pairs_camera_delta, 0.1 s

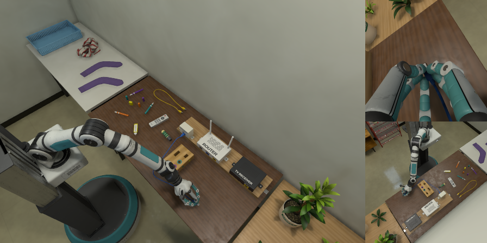R 67 436 1193, 61 76 23, -49 13 86, 15, tips 0 -14 147, 14 -4 146, 14 10 148, -12 10 148, -13 -5 147. Base. Camera 2049, -5 -60 -80

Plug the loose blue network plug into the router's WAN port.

position x=+1 y=-16 z=-10 rotation rx=-0.1 ry=-1.1 rz=-1.3 grip=-15 thumb thumb_x=+0 thumb_y=+0 thumb_z=-1 index index_x=+0 index_y=+0 index_z=+0 middle middle_x=-15 middle_y=-3 middle_z=-7 ring ring_x=+14 ring_y=-1 ring_z=-6 little little_x=+0 little_y=+0 little_z=+0 | base forward=+0 left=+0 turn_left=+0.0
